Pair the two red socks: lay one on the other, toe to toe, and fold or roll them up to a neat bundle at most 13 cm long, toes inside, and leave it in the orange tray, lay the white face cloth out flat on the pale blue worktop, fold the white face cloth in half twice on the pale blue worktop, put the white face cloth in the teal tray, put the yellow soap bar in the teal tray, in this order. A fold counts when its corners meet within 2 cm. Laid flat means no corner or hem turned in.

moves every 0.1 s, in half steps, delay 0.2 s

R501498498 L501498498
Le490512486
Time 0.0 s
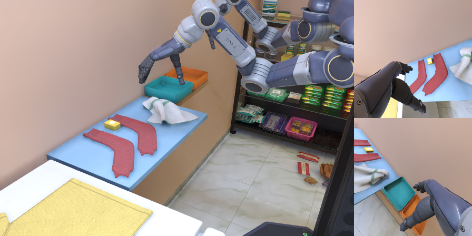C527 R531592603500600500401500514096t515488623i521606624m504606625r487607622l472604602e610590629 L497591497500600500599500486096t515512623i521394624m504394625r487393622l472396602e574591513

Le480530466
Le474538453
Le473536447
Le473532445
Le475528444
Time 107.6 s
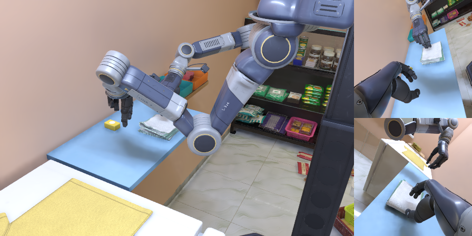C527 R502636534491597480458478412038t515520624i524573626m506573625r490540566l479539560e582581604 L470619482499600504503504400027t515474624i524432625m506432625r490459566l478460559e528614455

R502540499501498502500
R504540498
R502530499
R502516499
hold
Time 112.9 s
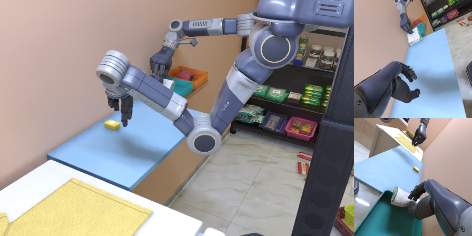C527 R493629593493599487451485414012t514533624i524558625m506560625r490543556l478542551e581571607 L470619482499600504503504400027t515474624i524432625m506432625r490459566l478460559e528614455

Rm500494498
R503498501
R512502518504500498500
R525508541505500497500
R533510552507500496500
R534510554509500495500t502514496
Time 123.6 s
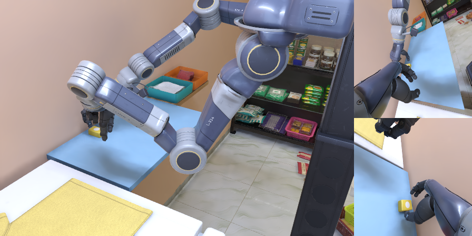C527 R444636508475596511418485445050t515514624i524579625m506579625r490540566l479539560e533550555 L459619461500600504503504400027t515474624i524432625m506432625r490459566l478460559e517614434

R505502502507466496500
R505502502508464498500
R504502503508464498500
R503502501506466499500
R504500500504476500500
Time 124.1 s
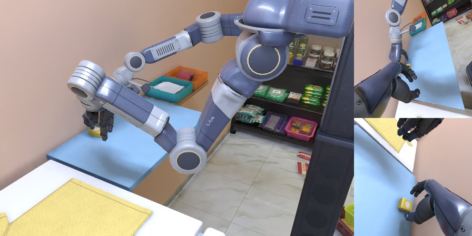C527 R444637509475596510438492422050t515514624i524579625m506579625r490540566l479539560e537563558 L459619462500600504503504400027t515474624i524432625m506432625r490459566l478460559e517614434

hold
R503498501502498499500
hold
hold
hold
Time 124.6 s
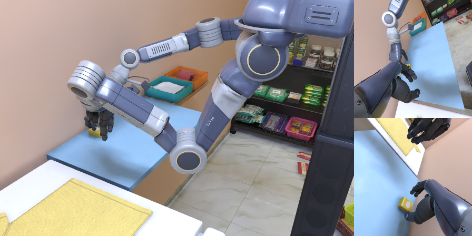C527 R444637509475596509450495414050t515514624i524579625m506579625r490540566l479539560e537568556 L459619461500600504503504400027t515474624i524432625m506432625r490459566l478460559e517614434

hold
hold
R505496502
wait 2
R498516501498498501500
R496532500498496501500
R496538500500494500500
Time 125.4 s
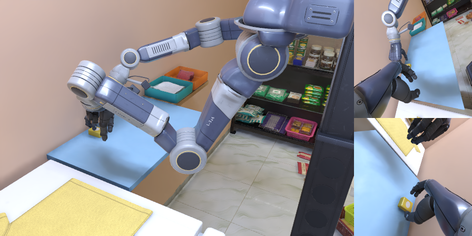C527 R444637509475596509450495414050t515514624i524579625m506579625r490540566l479539560e537567556 L459619461500600504503504400027t515474624i524432625m506432625r490459566l478460559e517614434

R494534501500494500500
R498522501
hold
hold
hold
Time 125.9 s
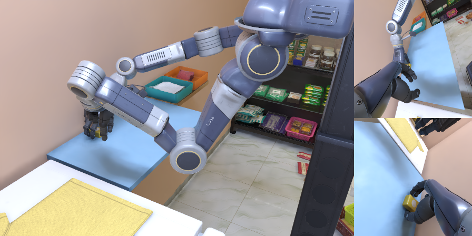C527 R442646509475597507454494412051t515514624i524579625m506579625r490540566l479539560e536574548 L459619461500600504503504400027t515474624i524432625m506432625r490459566l478460559e517614434

Rt500504500i500496500m500496500
Rt500505500i500495500
Ri500495500m500496500
Rt500504500i500495500m500496500
Rt500504500i500495500m500496500
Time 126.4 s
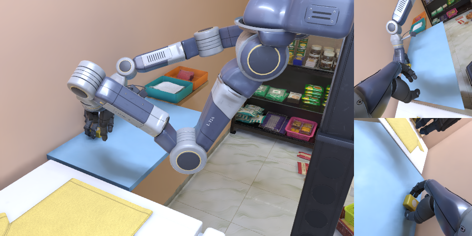C527 R442646509475596507453495412044t515517624i524576625m506576625r490540566l479539560e536574549 L459619461500600504503504400027t515474624i524432625m506432625r490459566l478460559e517614434

Rt500504500i500495500m500496500
Rt500504500i500495500m500496500
Rt500504500i500495500m500496500
Rt500505500i500495500m500496501
Rt501500500i500501500m500496501
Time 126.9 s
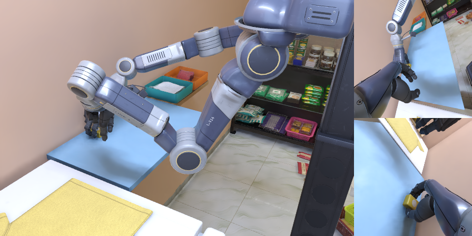C527 R442646509475596507453494412033t515522624i524569625m506570625r490540566l479539560e536574549 L459619461500600504503504400027t515474624i524432625m506432625r490459566l478460559e517614434

Rt501504499i500498499m500499499
Rt501511498i499494499m500497498r500500498l500500498
Rt502518496i499491498m500494497r500500497l500500497
Rt502519496i499491498l501500497
R504492500i499490497m499492497r500500497l501500497
R508468502r500500497e503478521
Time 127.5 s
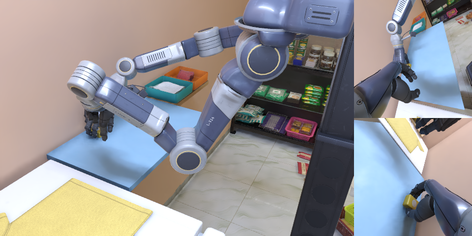C527 R442646509475596507453494412030t515523624i524568626m507569625r490540565l479539558e536574549 L459619461500600504503504400027t515474624i524432625m506432625r490459566l478460559e517614434

R517440511l500500498e507462546
R532432528r500500497l500500498e519460565
R547438547e535462577
R556450565r500501497l500501498e549468580
R557460576
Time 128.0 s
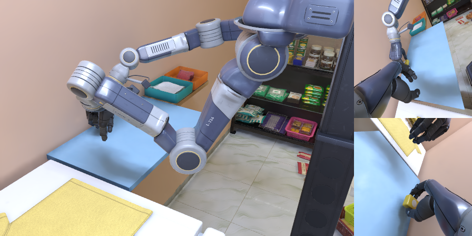C527 R444637511474596507454494412029t515524625i524567625m506568625r490540561l479539555e538567558 L459619461500600504503504400027t515474624i524432625m506432625r490459566l478460559e517614434

R555478584
R556492590t501518495r500501498l500501499e563502557
R556498590e564504549
R554498591e562508542
R554498591r500501499l500501499e560510535
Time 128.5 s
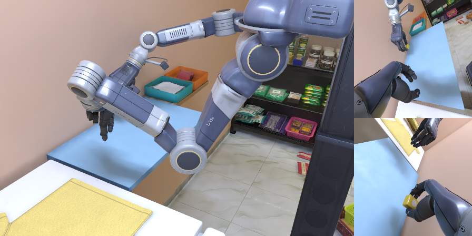C527 R460627533474596507453494412029t515524625i524567625m506568625r490541558l479540552e554562579 L459619462500600504503504400027t515474624i524432625m506432625r490459566l478460559e517614434

R554498591e562512530
R554498591e557508526
R554498591e554506520
R554496591e553506517
R554498591e546504513
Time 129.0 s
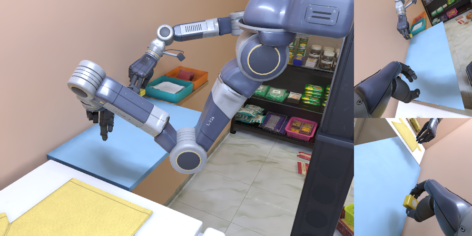C527 R474627559474596507453494412029t514524624i524567625m506568625r490542556l478542551e572565589 L459619462500600504503504400027t515474624i524432625m506432625r490459566l478460559e517614434

R554500591e540504510
R554498589e533504507
R554504589e530502504
R554510587e522506502
R553520585e515508499
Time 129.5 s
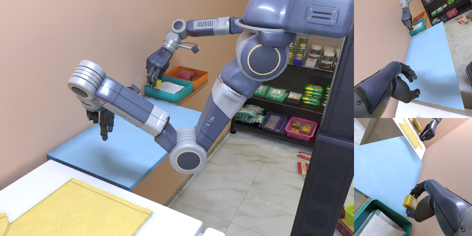C527 R489627585474596507453494412029t514524624i524567625m506568625r490542556l478542551e586566593 L459619462500600504503504400027t515474624i524432625m506432625r490459566l478460559e517614434

R550526578
R532518546
hold
hold
R500496496
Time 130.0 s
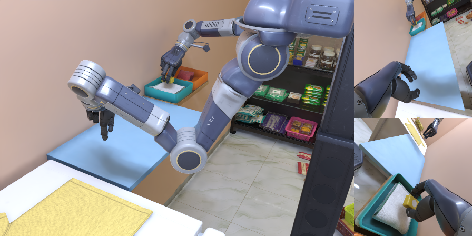C527 R501632606474596507454494412029t514524624i524567625m506568625r490542556l478542551e590568594 L459619462500600504503504400027t515474624i524432625m506432625r490459566l478460559e517614434

hold
hold
hold
R498498496
hold
R501498497
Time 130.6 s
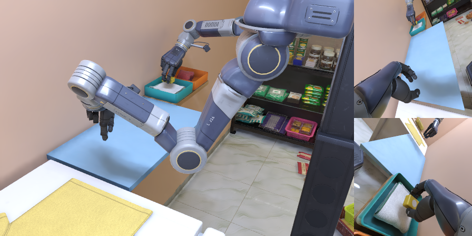C527 R501632606475596507454494412029t514524624i524567625m506568625r490542556l478542551e590568594 L459619462499600504503504400027t515474624i524432625m506432625r490459566l478460559e517614434

hold
hold
R501520497
R501540497
R501540497
R502530499
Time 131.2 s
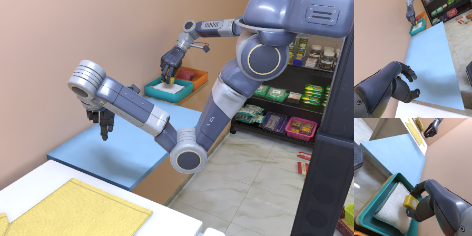C527 R501633606475596507453494412029t514524624i524567625m506568625r490542556l478542551e589569593 L459619462499600504503504400027t515474624i524432625m506432625r490459566l478460559e517614434

R502516499
hold
hold
hold
Rt503518496r499501500
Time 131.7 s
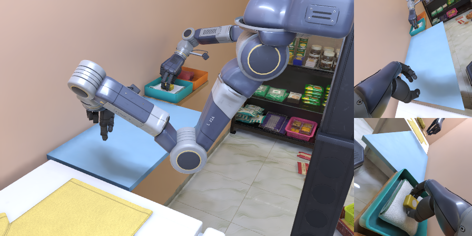C527 R501640606475596507453494412029t514524624i524567625m506568625r490542556l478542551e587573592 L459619462499600504503504400027t515474624i524432625m506432625r490459566l478460559e517614434

Rt502513497i499495499m500496499r500500501l500499501
Rt502502499i500503500m500503500r500499506l500499503
Rt501495500i500508500m500507501l501497506
Rt501493500i500508500m500507500r500498508l501498507
Rt501493501i500507500m501506501r500499505
Ri500503500m500503500r500499503
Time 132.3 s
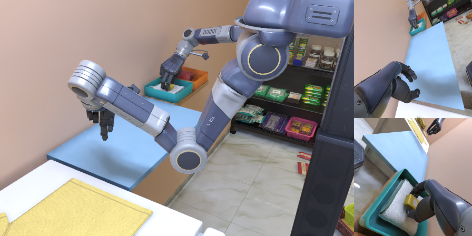C527 R501641606475596507453494412035t515522624i524572625m506573625r490541561l478539555e587573592 L459619462500600504503504400027t515474624i524432625m506432625r490459566l478460559e517614434

Rt500497500i500501500m500501500r500500501l500500501
R503494496t500498500m500499500
R505470497e507482508
R509446495t500499500e518470513
R516438491500502500500t500501500e530470513
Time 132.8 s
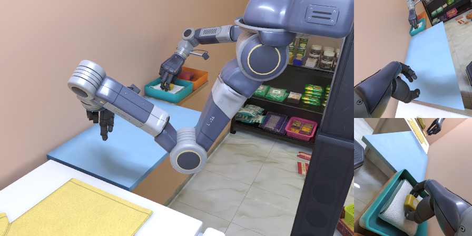C527 R501640606475597507454494412046t515516624i524576625m506576625r490540566l478539559e587573592 L459619462500600504503504400027t515474624i524432625m506432625r490459566l478460559e517614434

R526444486499508498500t500502500e539476513
R545454478495518496500e567480509
R563466470493526492500e589480504
R572472465493530492500e594484496
R574472464493532492500e593478490
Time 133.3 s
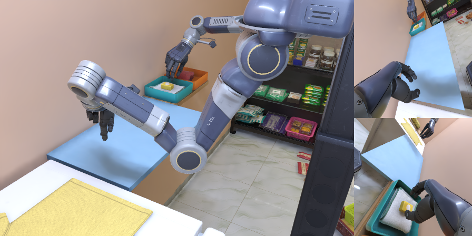C527 R507626603477597508447494415044t515517625i524576625m506576626r490540566l478539559e600565595 L459619462500600504503504400027t515474624i524432625m506432625r490459566l478460559e517614434

R576474463492532490500e590472485
R573474462492532490500e581470481
R571474463492532490500e576466477
R569474467492528493500e570466473
R543484479495516496500
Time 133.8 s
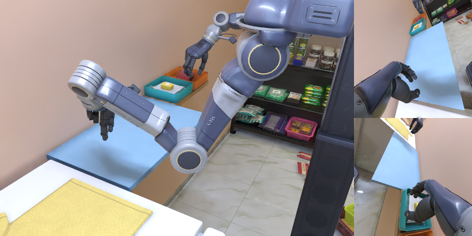C527 R530618593489599507422495438044t515517625i524576625m506576626r490540566l478539559e626558592 L459619462500600504503504400027t515474624i524432625m506432625r490459566l478460559e517614434

R516494491
hold
hold
hold
R501498497500502500500
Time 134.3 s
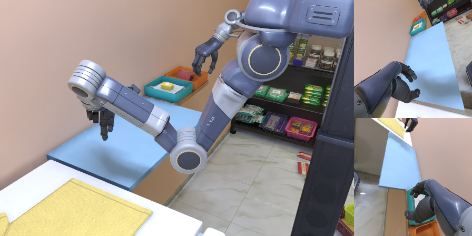C527 R537616590492600505416496446044t515517625i524576625m506576626r490540566l478539559e636553588 L459619462500600504503504400027t515474624i524432625m506432625r490459566l478460559e517614434

hold
R501498497500500500500
hold
hold
hold
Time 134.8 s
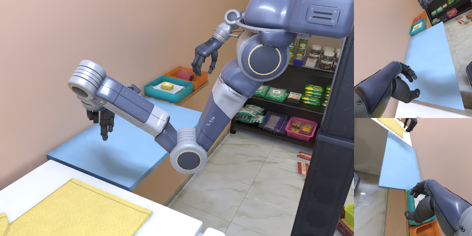C527 R537616589492600505415496447044t515517625i524576625m506576626r490540566l478539559e636553588 L459619462499600504503504400027t515474624i524432625m506432625r490459566l478460559e517614434

hold
hold
hold
hold
hold
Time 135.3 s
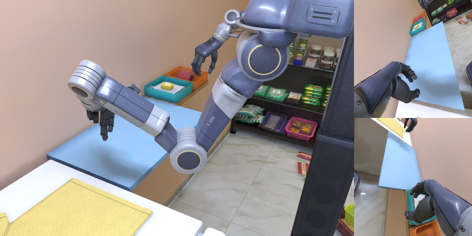C527 R537616589492600505415496447044t515517625i524576625m506576626r490540566l478539559e636553588 L459619462499600504503504400027t515474624i524432625m506432625r490459566l478460559e517614434

hold
hold
hold
hold
hold
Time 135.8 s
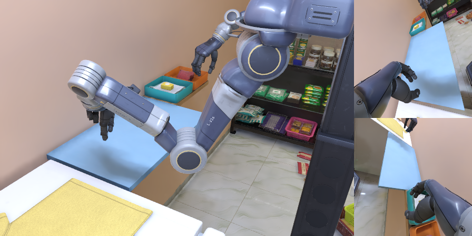C527 R537616589492600505415496447044t515517625i524576625m506576626r490540566l478539559e636553588 L459619462499600504503504400027t515474624i524432625m506432625r490459566l478460559e517614434

done
